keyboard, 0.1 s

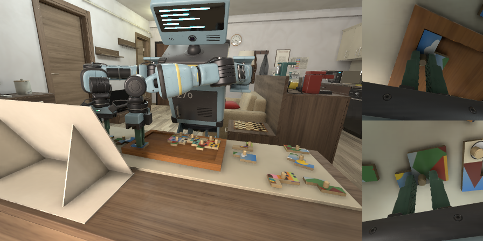R -339 262 730, 0 100 -1, -99 0 12, 21. L -145 249 592, 1 100 6, 16 -6 99, 11. Base. Camera 296, 0 26 96, 100 -2 0

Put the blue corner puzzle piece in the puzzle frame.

L> r2 x11
